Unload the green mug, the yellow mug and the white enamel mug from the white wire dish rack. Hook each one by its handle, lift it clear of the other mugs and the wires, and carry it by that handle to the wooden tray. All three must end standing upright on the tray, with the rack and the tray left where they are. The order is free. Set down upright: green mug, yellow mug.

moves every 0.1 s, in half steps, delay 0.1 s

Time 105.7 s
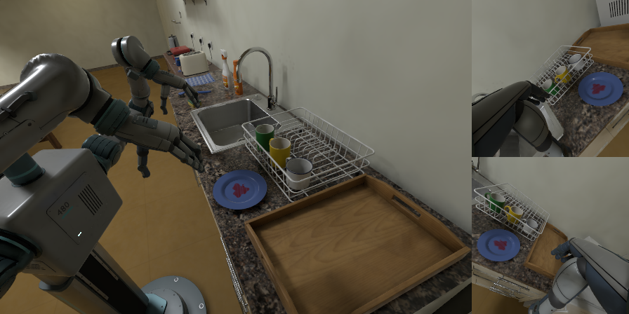C538 R459569337500600500598500519093t515490622i521603619m504605623r487605619l472601598e399546256 L444576424500600500402500482093t515510622i521397619m504395623r487394619l472398598e387590470

hold
Lm500501500
Li498500500m500515501r500508502l500502501
Li496500500m500539494r500536501l501519507
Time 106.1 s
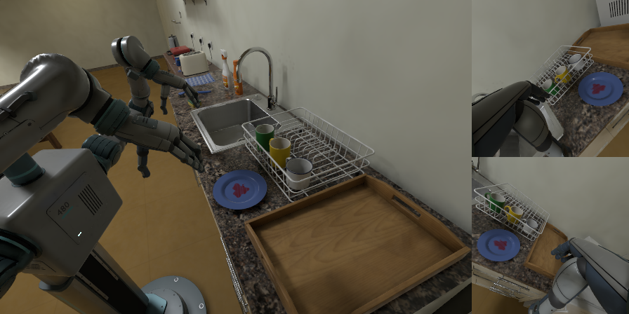C538 R459569337500600500598500519093t515490622i521603619m504605623r487605619l472601598e399546256 L444576424500600500402500482093t515510622i521397619m504396623r487395619l472399598e387590470

Li495500500m501558477r501558485l504543503
Lm502552466r503561465l508561482
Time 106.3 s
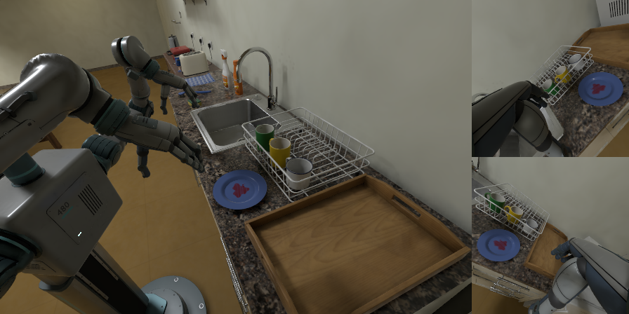C538 R459569337500600500598500519093t515490622i521603619m504605623r487605619l472601598e399546256 L444576424500600500402500482086t515510622i519397619m504421622r487416622l472409603e387590470

Lm502531470r504540462l509549468
Li499500500r503517471l506526473
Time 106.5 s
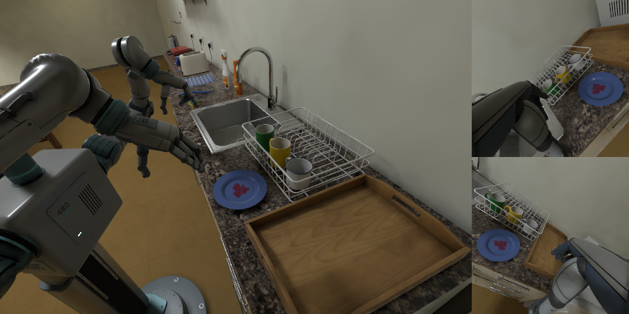C538 R459569337500600500598500519093t515490622i521603619m504605623r487605619l472601598e399546256 L444576424500600500402500482068t515510622i516397619m505457598r490459600l477452596e387590470

Lm501503493l503508484
Lt500499500i500501500l502502493
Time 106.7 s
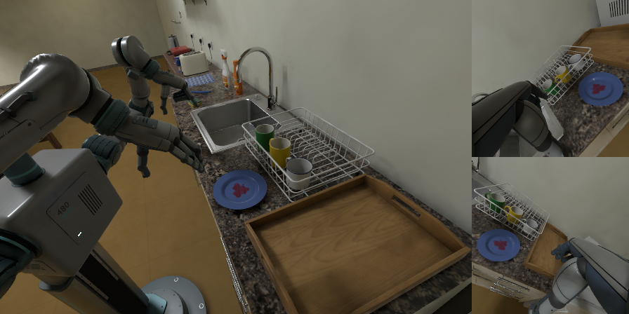C538 R459569337500600500598500519093t515490622i521603619m504605623r487605619l472601598e399546256 L444576424500600500402500482065t515510622i516397619m506463589r491467585l480465578e387590470

R497500493500502500500 L508502503t500488500i499511503r500501497
R491500482500504500500 L517508509502498500500
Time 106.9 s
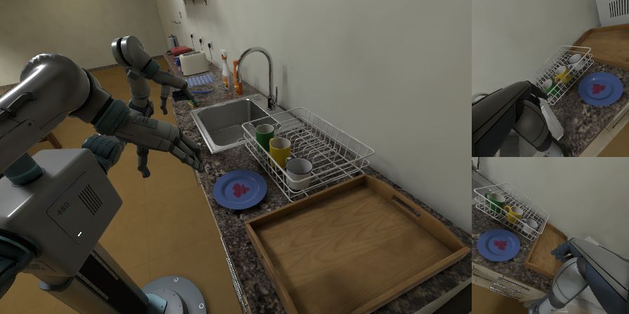C538 R459569337500600500598500519093t515490622i521603619m504605623r487605619l472601598e399546256 L445576424500600500402500482064t515509622i516398619m506463587r491468579l481467572e387590470

R481500469500506500500 L530514517504498501500t500489500l501500499
R472500457500510500500 L543520523506498501500t500488500i500510502
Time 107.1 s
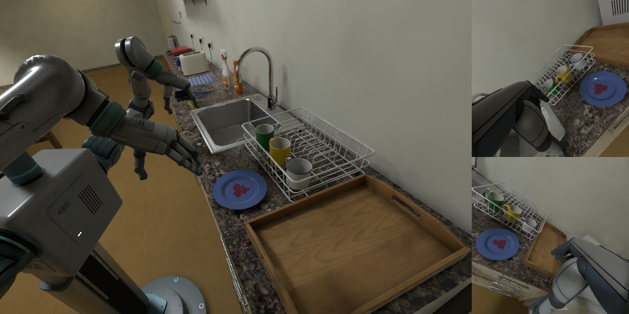C538 R457570335500600500599500517093t515490622i521603619m504605623r487605619l472601598e397546254 L447577425500600501402500481050t515500622i515406621m506464587r491469579l481468571e387590470

R462500444500512500500 L558526531508496503500t500489500i500511502
R454500432500516502500 L569530537510494504500t500490500i500512501
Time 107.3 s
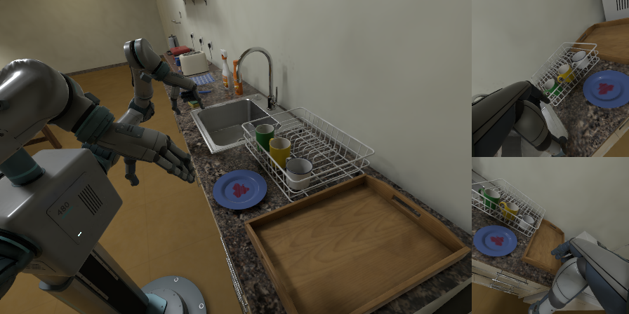C538 R454570330500600500599500513093t515490622i521603619m504605623r487605619l472601598e394547251 L452579428499600503402499480041t515494622i515411622m506464587r491469578l482468571e387591470

R451500428500518502500 L577534540512494502500t500493500i500513501
R448500429500516500500 L580536543512494502500t500495500i500511500
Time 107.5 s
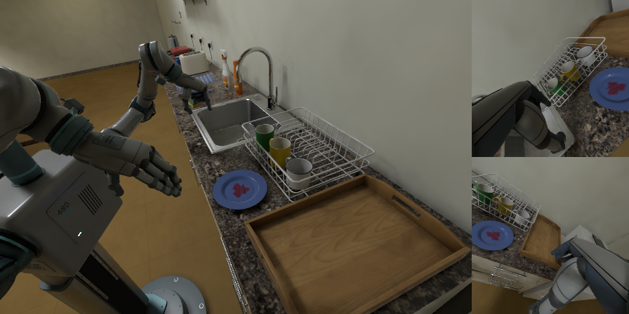C538 R449569322500600500600500506093t515490622i521603619m504605623r487605619l472601598e389549246 L460583433497600507403498478032t515488622i515419623m507464587r491469578l482468571e388590470

R449500437500514500500 L582538545512494502500t500496500i500502500
R457500449498514502500 L580536543510496500500t500495500i500503500
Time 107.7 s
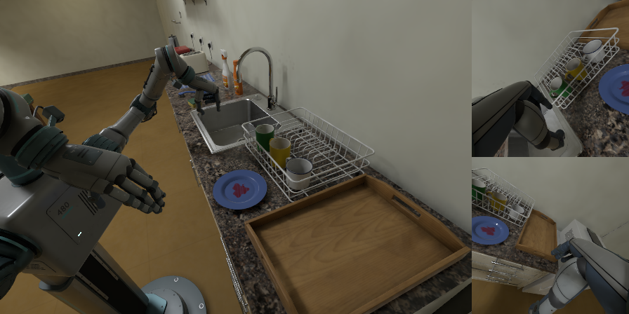C538 R444570316500600501600500502093t515490622i521603619m504605623r487605619l472601598e382552240 L467586436496599510403498476026t515485622i515425623m507464587r491469578l482468571e390589469

R469500463498510502500 L580536543510496500500t500493500i500502500
R479500477500506502500e488516486 L582538545512494502500t500499499i500509499m500500499r500500499
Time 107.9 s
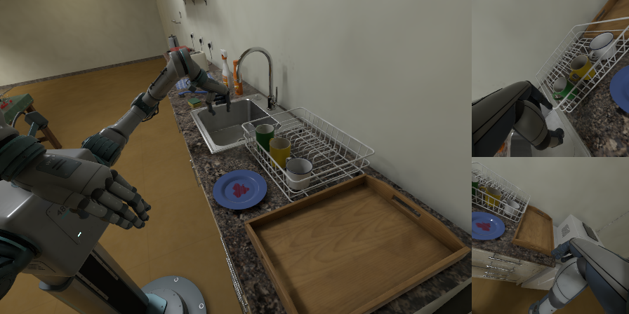C538 R439570310500600500600500496093t515490622i521603619m504605623r487605619l472601598e378555237 L476590441495599513403498474023t515483622i515425623m507464587r491469578l482468571e393587468

R488500486500504502500e499510494 L582536543512494502500t501488497i502518497m500502496r500501496l501501497
L584536544512494500500t500497499i500504499m499500500r500500499l501500500
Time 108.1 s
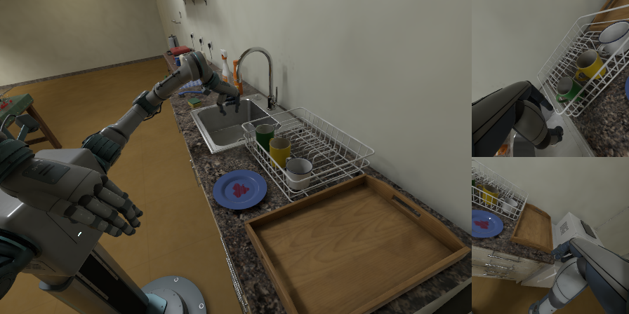C538 R436569307500600501600500494093t515490622i521603619m504605623r487605619l472601598e376557235 L485594446493598517404498472018t515479622i515429623m507464587r491469578l482468571e396585467

L582536543512494500500t500499501i500494501m500500501
L577534540510496500500m500499502
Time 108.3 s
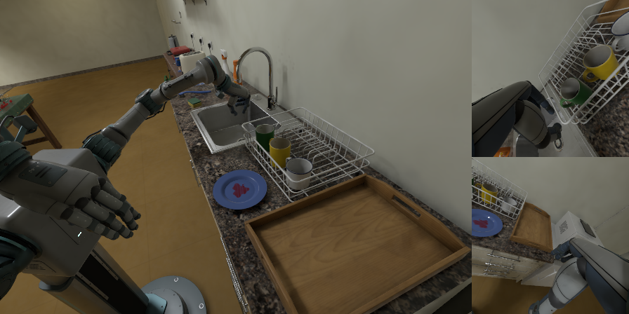C538 R436570306500600500600500493093t515490622i521603619m504605623r487605619l472601598e376557235 L497599452492597522405499469008t516474621i516437622m506464585r491469577l482468569e401583465

L567530535508496501500r500500501
L558526529508496501500
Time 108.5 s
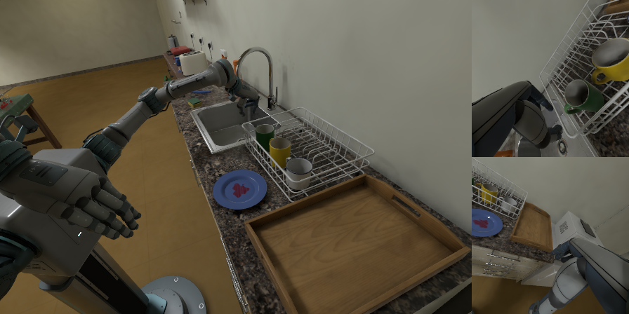C538 R436570306499600500600501493093t515490622i521603619m504605623r487605619l472601598e376557235 L505602456490596525405499468016t515477622i515429623m506464586r491469578l482468570e406581463

L543518521506498499500
L528512515504498499500
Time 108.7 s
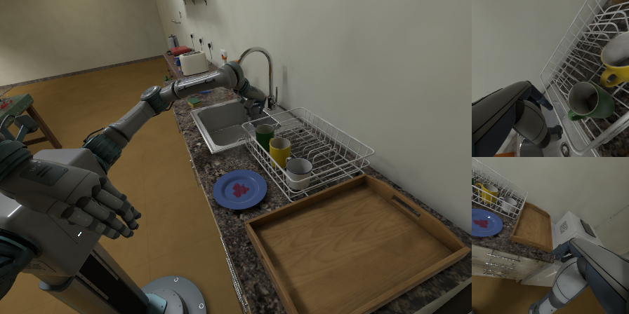C538 R436570306499600500600501493093t515490622i521603619m504605623r487605619l472601598e376557235 L511605459489595528406499466016t515477622i515428623m506464587r491469578l482468570e410579460

L515506508
L506502503
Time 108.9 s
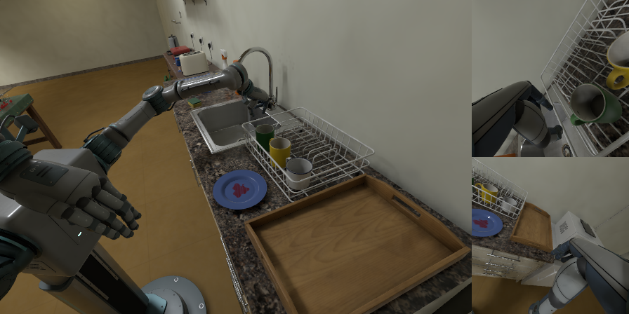C538 R436570306499600500600501493093t515490622i521603619m504605623r487605619l472601598e376557235 L514606461489595529406499465016t515477622i515428623m506464587r491469578l482468570e412578458

hold
L500500500
hold
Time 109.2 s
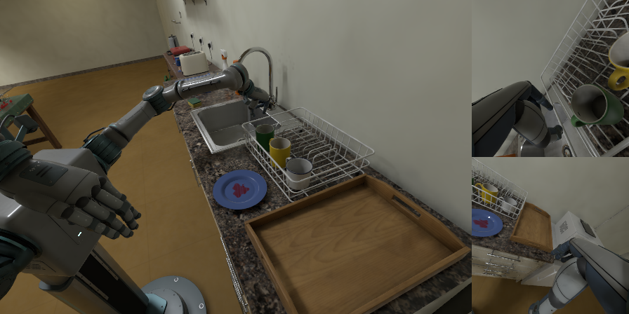C538 R436570306499600500600501493093t515490622i521603619m504605623r487605619l472601598e376557235 L514606461489595529406500466016t515477622i515428623m506464587r491469578l482468570e413578458

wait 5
L500514498500498500500
L498530498500496500500e501516504
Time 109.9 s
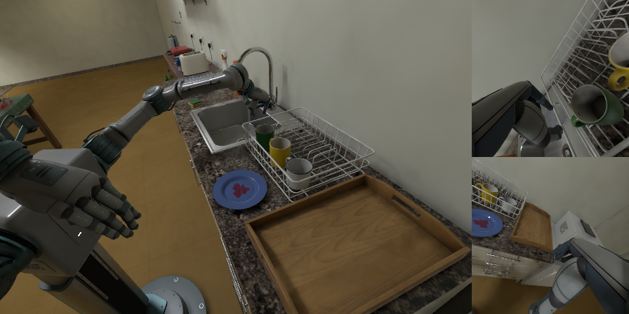C538 R436570306499600500600501493093t515490622i521603619m504605623r487605619l472601598e376557235 L514606461489595529406500466016t515477622i515428623m506464587r491469578l482468570e413578458

L498544500500496500500
L500554502500496500500t500492500i500510499
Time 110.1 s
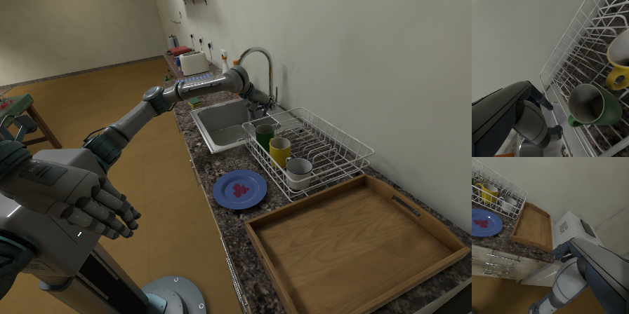C538 R436570306499600500600501493093t515490622i521603619m504605623r487605619l472601598e376557235 L514608461489595529407500465016t515477622i515428623m506464587r491469578l482468570e413580458

L500554500t500486499i501514498
L500550500t500486499i501508499
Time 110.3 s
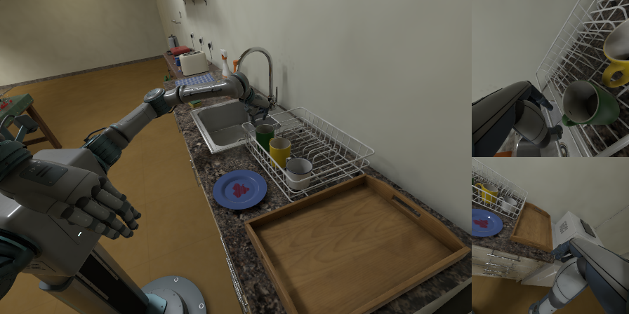C538 R436570306499600500600501493093t515490622i521603619m504605623r487605619l472601598e376557235 L514615461488595529407500463014t515476622i515430623m506464587r491469578l482468570e413582459

L500542500t500495500i501503500
L500530500t500501500i499494501
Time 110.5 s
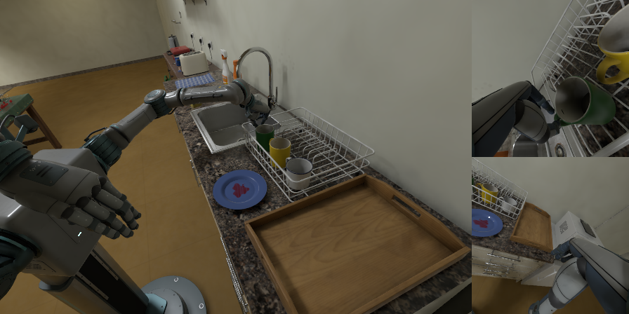C538 R436570306499600500600501493093t515490622i521603619m504605623r487605619l472601598e376557235 L514621461488595529407500462000t515467622i516439622m506464587r491469578l482468570e412583460

L500516500t501491496i500507498m500501498r500500498l501500499
L500506500t503476489i503522492m500502496r500501496l501501496
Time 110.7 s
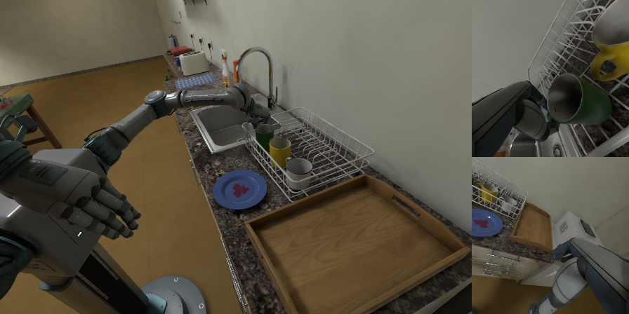C538 R436570306499600500600501493093t515490622i521603619m504605623r487605619l472601598e376557235 L514624461488595529407500462000t515466622i516438622m506464587r491469578l482468570e412584460

Lt500498501i500502500m500500501r500500499l500500501
Lt499507503i498488503m500499502r500500501l500499502
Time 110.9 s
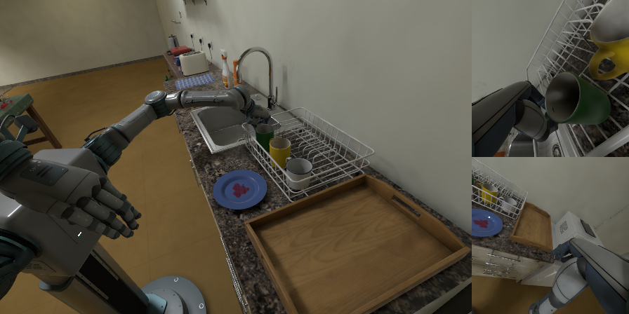C538 R436570306499600500600501493093t515490622i521603619m504605623r487605619l472601598e376557235 L514625461488595529407500462000t516458619i517445621m506464585r492469577l482468569e412584460

Lt500496498i500499500m500500499r500500499l501499501
Lt503476489i504521492m500502496r500501496l501500497
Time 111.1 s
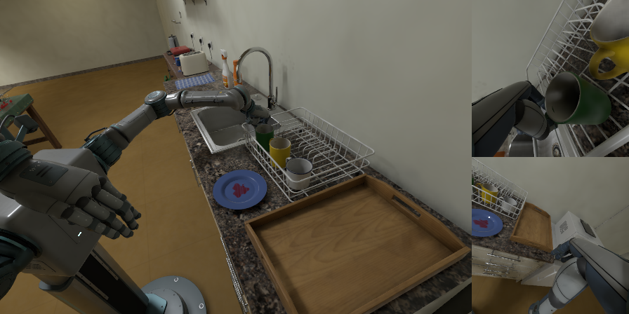C538 R436570306499600500600501493093t515490622i521603619m504605623r487605619l472601598e376557235 L514625461488595528407500462000t516461621i516441622m506464586r492469577l482468570e412584460

Lt504469484i506532487l502501496
Li505525489m500502496r500501496l502501496
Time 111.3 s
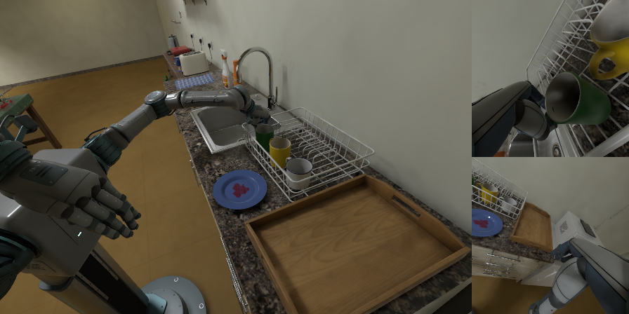C538 R436570306499600500600501493093t515490622i521603619m504605623r487605619l472601598e376557235 L514625461488595528407500462000t516456619i517444621m506464585r492469576l482468569e412584460

Lm500502496r500501496l502500496
Lt503474486i505524489r500501496l501501496
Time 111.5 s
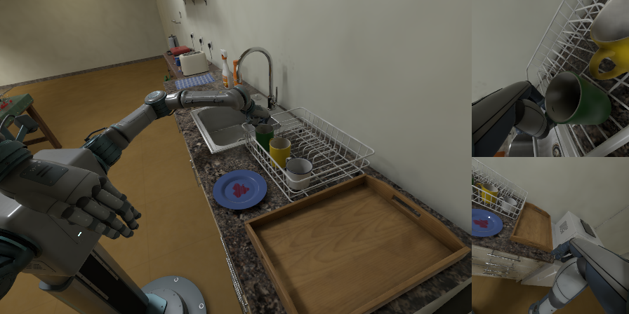C538 R436570306499600500600501493093t515490622i521603619m504605623r487605619l472601598e376557235 L514625461488595528407500462000t516455619i517446620m506464584r492470574l483469566e412584460

Lt503473485i505525488m501502496r500501496l501501496
Lm501502496r500501496l501501496
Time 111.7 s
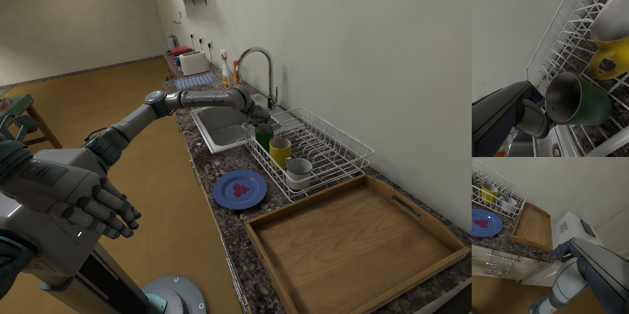C538 R436570306499600500600501493093t515490622i521603619m504605623r487605619l472601598e376557235 L514625461488595528407500462000t516455619i517446621m506464583r492471572l483469563e412584460

Lt503472485i505526487r500501496
Lt504472485m500502496r500501496l500500498
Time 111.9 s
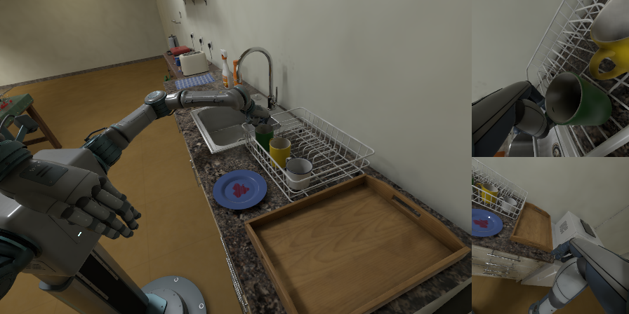C538 R436570306499600500600501493093t515490622i521603619m504605623r487605619l472601598e376557235 L514625461488595528407500462000t516455619i517446621m506464583r492471570l484470561e412584460

Lr500500496l500499498
hold
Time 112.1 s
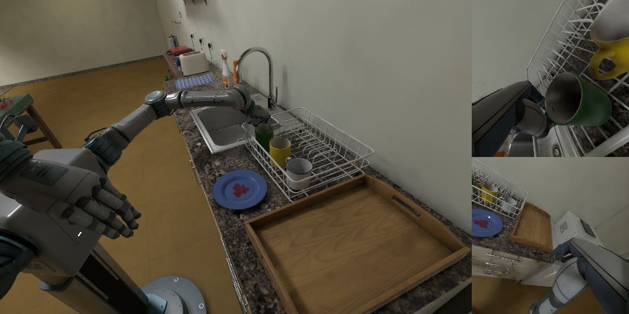C538 R436570306499600500600501493093t515490622i521603619m504605623r487605619l472601598e376557235 L514625461488595528407500462000t516455620i517446621m506464582r492472567l483470559e412584460

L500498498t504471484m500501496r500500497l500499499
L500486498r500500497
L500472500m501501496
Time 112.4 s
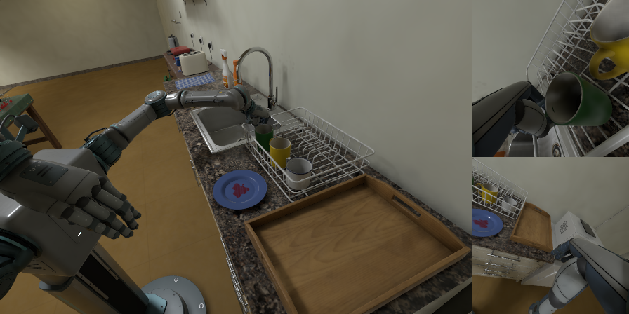C538 R436570306499600500600501493093t515490622i521603619m504605623r487605619l472601598e376557235 L514625461488595528407500462000t516455620i517446621m506464581r492472566l483469557e412584460

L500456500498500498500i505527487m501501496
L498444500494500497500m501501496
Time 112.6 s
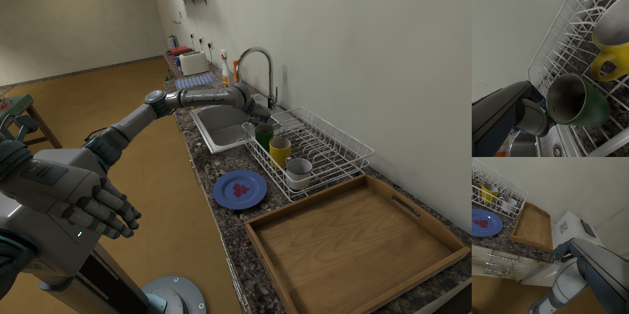C538 R436570306499600500600501493093t515490622i521603619m504605623r487605619l472602598e376557235 L514622461488595528407500462000t516455620i517445621m506464580r492472564l483469557e412583460

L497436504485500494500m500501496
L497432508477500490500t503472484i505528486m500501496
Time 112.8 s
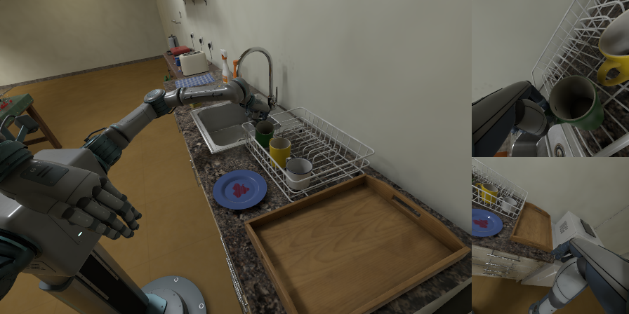C538 R436570306499600500600501493093t515490622i521603619m504605623r487605619l472601598e376557235 L514617460489596526407500463000t517454620i517445621m507464579r492472564l483469557e412582460

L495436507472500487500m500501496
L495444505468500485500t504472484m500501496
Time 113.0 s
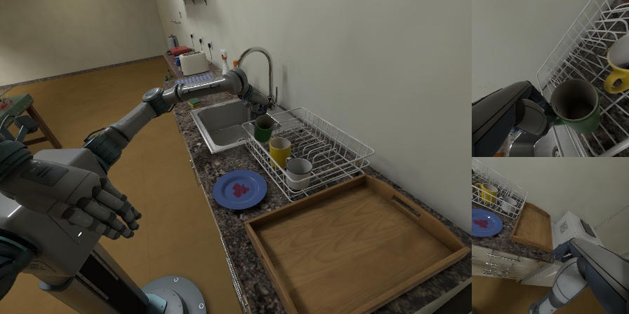C538 R436570306499600500600501493093t515490622i521603619m504605623r487605619l472601598e376557235 L514610461493598518407500463000t516453620i517444621m506464578r492472564l483469557e411580460

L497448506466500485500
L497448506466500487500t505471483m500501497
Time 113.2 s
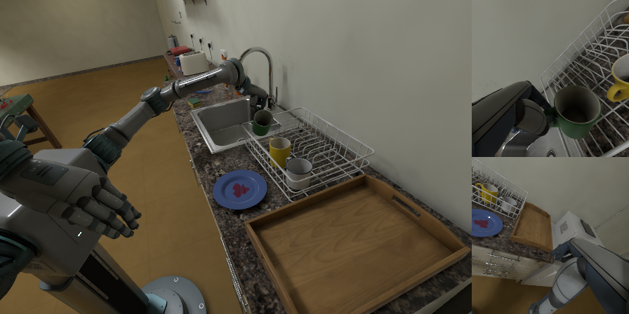C538 R436570307499600500600501493093t515490622i521603619m504605623r487605619l472601598e376557235 L514604461498600507407500463000t515454620i517445621m506464576r492472564l483469557e409580461

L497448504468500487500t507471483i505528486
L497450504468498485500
